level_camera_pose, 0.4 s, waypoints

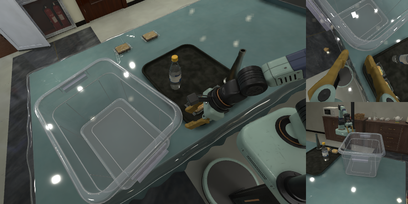R 65 469 257, -54 84 9, 14 -2 99, 46. Camera 756, -12 81 58, 99 14 0
R516617314446584509514498599046

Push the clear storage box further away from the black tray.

R510618315435576510514499599046
